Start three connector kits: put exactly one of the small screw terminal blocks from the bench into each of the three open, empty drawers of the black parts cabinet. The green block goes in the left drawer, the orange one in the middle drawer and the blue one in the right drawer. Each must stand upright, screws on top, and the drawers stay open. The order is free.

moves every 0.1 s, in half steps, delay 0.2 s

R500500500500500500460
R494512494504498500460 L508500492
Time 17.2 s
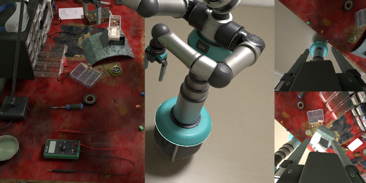C552 R461741544500600499430500571080e519694511 L532760481501600500430501572080e584708438

R483532487512494497461 L521500479
R473550471522490497500 L530500468
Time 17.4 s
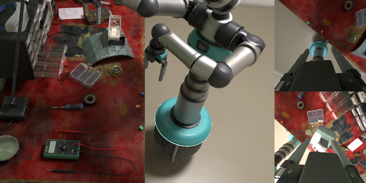C552 R461742544500600501430499571069e519694511 L533760481501600500430501572080e585708438

R464560458530486498500 L536500462
R466556454532482500500 L542500456
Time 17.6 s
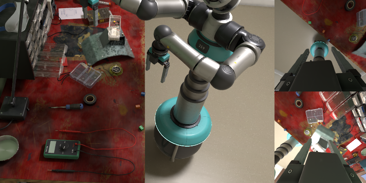C552 R458747541501600508427495568051e518699509 L536760477500600500430501572080e589708435

R470542455532480500500 L548500452
R476528461534480502500 L552500449
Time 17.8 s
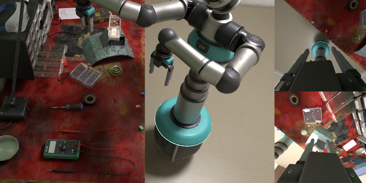C552 R454754536500598521423487562039e518706506 L541760472500600500430500572080e594709431

R480520467534482502500 L553500447
R485512473532482502500 L555500445
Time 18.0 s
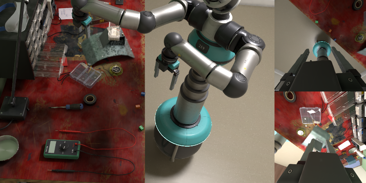C552 R451757532498594533418479554039e519711504 L546760467500600500430500572080e601710427

R487506479532482500500 L555500443
R491504484534484500500 L557500443
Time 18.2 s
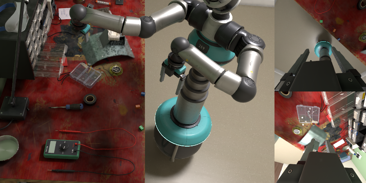C552 R449758528494589545415472545039e520715502 L552760461500600500430500572080e609711424

R494502490536484500500 L557502443e579504484
R496498494536484498500 L555502443
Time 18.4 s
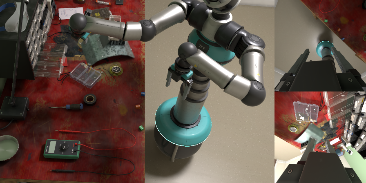C552 R448759527491583555413467536039e520719501 L558760454500600500430500572080e617713422

R496496498534484498500 L555500443
R496496500534486498500 L553500445
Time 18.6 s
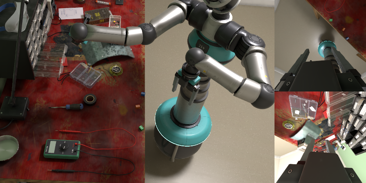C552 R448759526489576563411464528039e520721501 L563760450500600500430500572080e621713421

R496496500536486496500 L549500447500500500500
R496496502536486494500 L546500454
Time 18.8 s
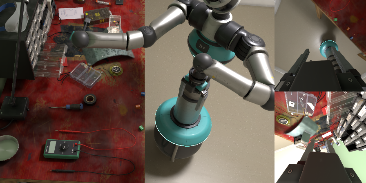C552 R447758526484565574409461515039e521726500 L571760442501600500430501572080e634714420

R496496502536486494500 L542500458
R496494502536486496500 L538500462
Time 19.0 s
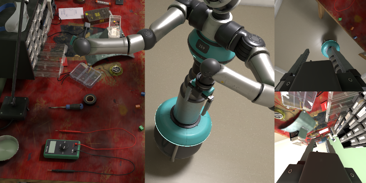C552 R447757526482555582408461505039e521729500 L576760437500600500430500572080e640716421

R496492502536488496500 L532500464
R494494500536488494500 L521500477
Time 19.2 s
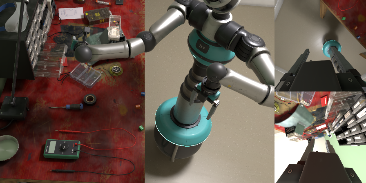C552 R446757526478544587407463495039e522733500 L580760433500600500430500572080e645717422

R494494498536486492500 L510500492
R494494498536486492500
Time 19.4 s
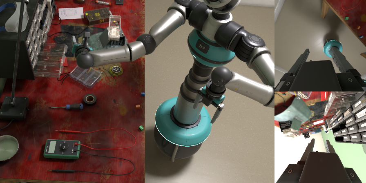C552 R446756526475532591407466486039e522736501 L583760430500600500430500572080e648717422

R494494494536488494500
R492496492534488492500
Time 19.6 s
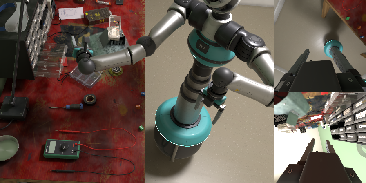C552 R445755526471523593407470479039e523738501 L583760430501600500430500572080e649717422

R490496491534486492500
R489494487536486492500
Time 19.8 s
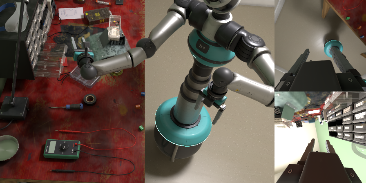C552 R444755525468511594407476471039e523742501 L583760430501600500430501572080e649717422

R489496485536486492500
R489496483534486490500
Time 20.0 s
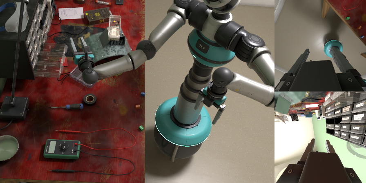C552 R443754524462497592409485462039e524747503 L583760430501600500430501572080e648717422

R489496479534484490500
R487496475534484492500
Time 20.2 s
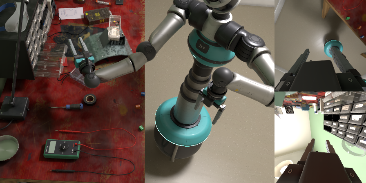C552 R442754522457487589411494455039e525750503 L583760430501600500430501572080e648717422

R487498471534484492500
R486500467534484490500
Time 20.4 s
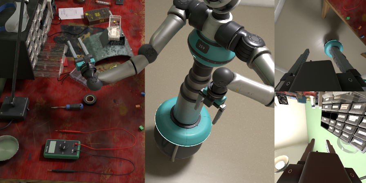C552 R441753520452479585413500451039e526752503 L583760430501600500430501572080e648717422

R486500463536484490500
R486500459534482492500
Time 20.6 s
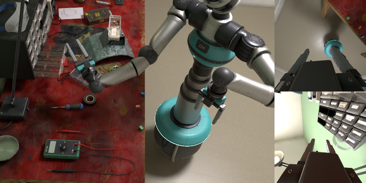C552 R439753516445468577417512446039e528756504 L583760430501600500430501572080e648717422

R486502459534482492500
R488502455534482492500
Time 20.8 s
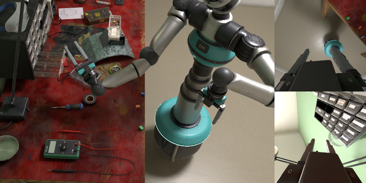C552 R437753511439461569421522443039e529759505 L583760430501600500430501572080e648717422

R487504451534482492500
R489506446534482492500
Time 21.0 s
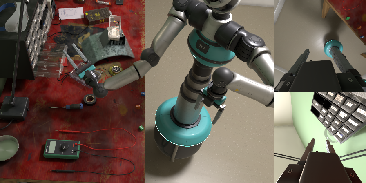C552 R436753507435456562424529442039e530760506 L583760430501600500430501572080e648717422

R489506444534482492500
R491506442532482494500
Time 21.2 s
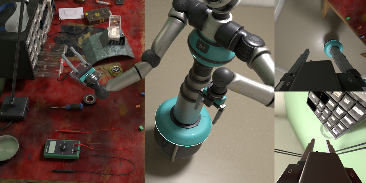C552 R435753500429449548430542441039e532764507 L583760430501600500430501572080e648717422

R493508440532480494500
R495510440534480494500e518518501
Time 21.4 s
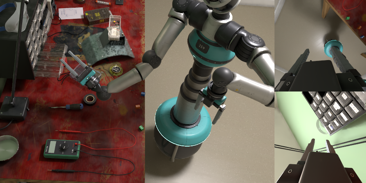C552 R434754494425446537435550443039e533766508 L583760430501600500430501572080e648717422

R497512438534480494500e516516501
R498510454524486497500e510512503
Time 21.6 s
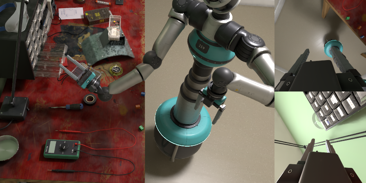C552 R433755489422444527440557444039e533767508 L583760430501600500430501572080e648717422

R499504480510494499500e504506504
R498500496502498500500
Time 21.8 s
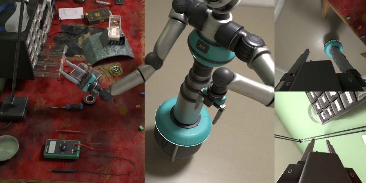C552 R433756483419443515444564447039e535768508 L583760430501600500430501572080e648717422

R498500500
hold
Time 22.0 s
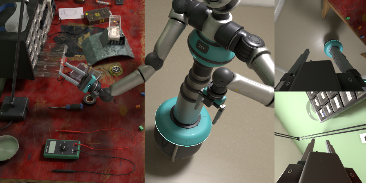C552 R433756481419442513445565448039e536769509 L583760430501600500430501572080e648718422

hold
R501502484508494498500
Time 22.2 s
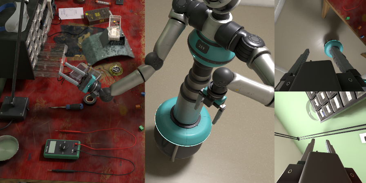C552 R433756481419442513445565448039e535769509 L583760430501600500430501572080e648717422

R502508456522486497500
R503514438532482496500
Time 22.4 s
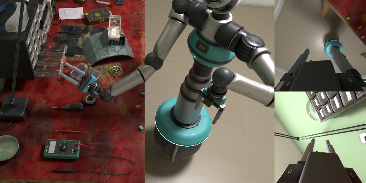C552 R433756480419443510446567449039e536770509 L583760430501600500430501572080e648717422

R503516436534482496500
R507518436534480496500
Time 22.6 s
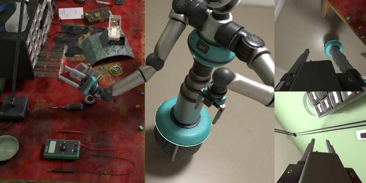C552 R433758473418443498451573453039e537771510 L583760430501600500430501572080e648717422

R509518435534480498500
R511520435534480498500
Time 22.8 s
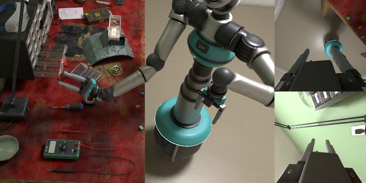C552 R434759466418445485455580460039e538773511 L583760430501600500430501572080e648717422

R511520437534480498500
R515522439534480498500
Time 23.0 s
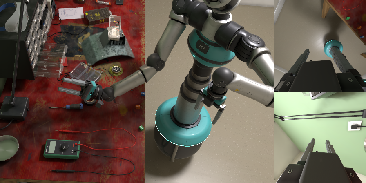C552 R435761459419449472458584467039e538774512 L583760430501600500430501572080e648717422

R515522441534482498500
R517524441534482498500
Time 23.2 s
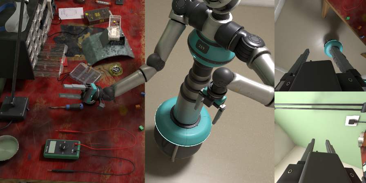C552 R437764452421453460460588476039e539776513 L583760430501600500430501572080e648717422

R519524443534482500500
R521524447534482500500
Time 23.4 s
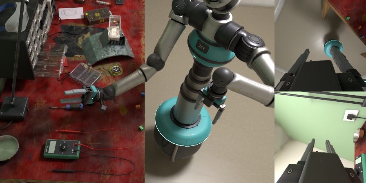C552 R439766446424460449462591485039e538777515 L583760430501600500430501572080e648717422

R524524451534482500500
R524524453536482502500
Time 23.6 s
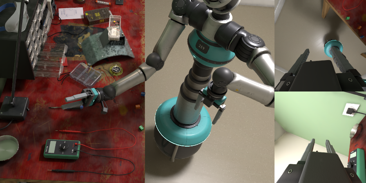C552 R440768441427465442462592492039e538777516 L583760430501600500430501572080e648717422

R524522455536484502500
R526522459536486502500
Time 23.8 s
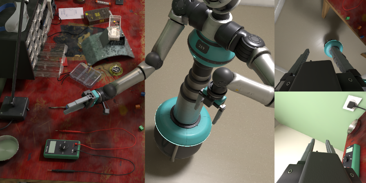C552 R443771435432475431461592504039e536779520 L583760430501600500430501572080e648717422

R528524461536486502500
R528524467536486502500
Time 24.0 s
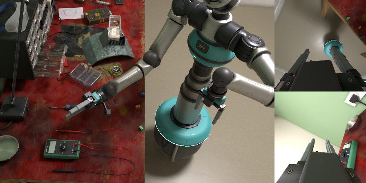C552 R446773431435482426461591512039e534779521 L583760430501600500430501572080e648717422

R529522471536486504500
R531524474536488504500
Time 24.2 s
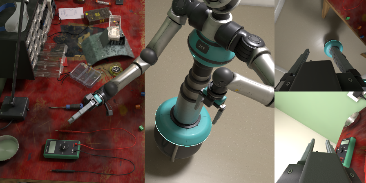C552 R450776426440494420458587525039e528778527 L583760430501600500430501572080e648717422

R533526478536488502500
R535528484538490502500
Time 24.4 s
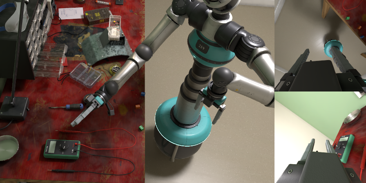C552 R452777424442501418456584532039e524777529 L583760430501600500430501572080e648717422

R538528490538490502500
R542528496538492500500
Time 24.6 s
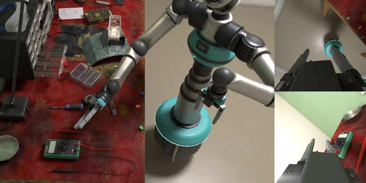C552 R457781421446515417453577544039e515770533 L583760430501600500430501572080e648717422

R544528502540492498500e462448504
R552526505540492498500e470452500
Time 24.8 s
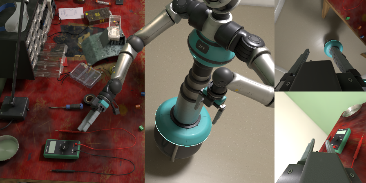C552 R460783421448523418452571551039e513767534 L583760430501600500430501572080e648717422

R561526509538494496500e480462495
R573524510538492494500
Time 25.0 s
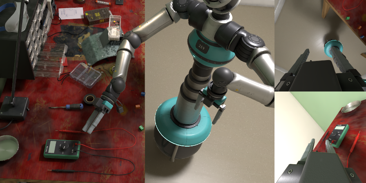C552 R465786421450535421451563560039e509762535 L583760430501600500430501572080e648717422

R581522512538490496500
R591522513538490496500
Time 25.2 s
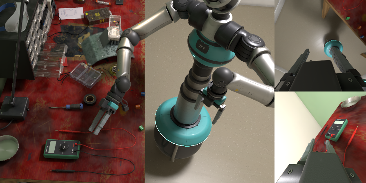C552 R473789422452547426450555567039e507758534 L583760430501600500430501572080e648717422

R597522517538490498500
R599524525538488500500
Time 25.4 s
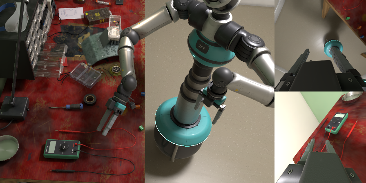C552 R484793424456560433447543573039e506755532 L583760430501600500430501572080e648717422

R602526531536488500500e509490472
R598530539536488500500
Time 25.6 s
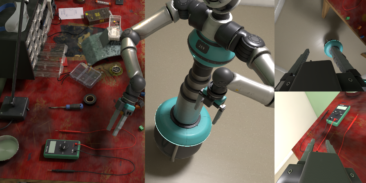C552 R493795426458567439445535576039e506755530 L583760430501600500430501572080e648717422

R594532547536488502500
R585530550534490502500
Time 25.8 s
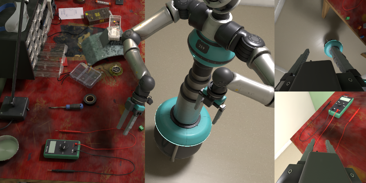C552 R506799432461577449440521577039e508754526 L583760430501600500430501572080e648717422

R569526549530494502500
R550522540522498501500e511502481
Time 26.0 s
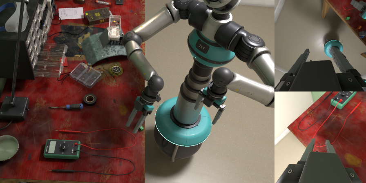C552 R513801436462581456437513577039e509754525 L583760430501600500430501572080e648717422

R533514526514500499500
R517506515508500500500
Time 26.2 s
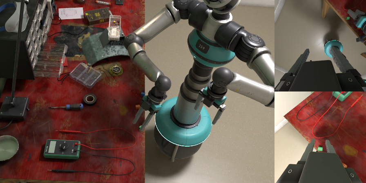C552 R520804441461585464436504577039e510755523 L583760430501600500430501572080e648717422

R506502506
hold
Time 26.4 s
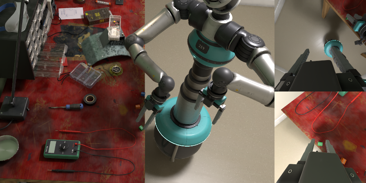C552 R523805444461586468436500577039e511755521 L583760430501600500430501572080e648717422

hold
hold
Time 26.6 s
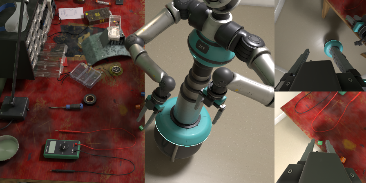C552 R523806444461587468436500577039e511755521 L583760430501600500430501572080e648717422

R492520494500502500500
R485540489500506500500
R488548491500506500500
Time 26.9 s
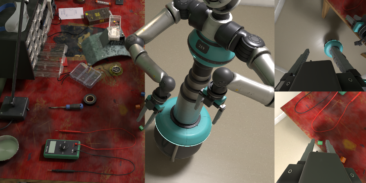C552 R523807444461587468436500577039e512756521 L583760430501600500430501572080e648717422

R494546494500504500500
R496534498
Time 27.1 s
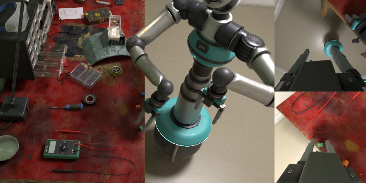C552 R521811443461587469438500579039e513757521 L583760430501600500430501572080e648717422

R500522500
R500518500
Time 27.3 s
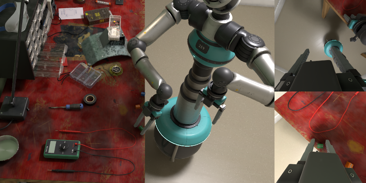C552 R521816442460587470439500579039e514759521 L583760430501600500430501572080e648717422

hold
hold
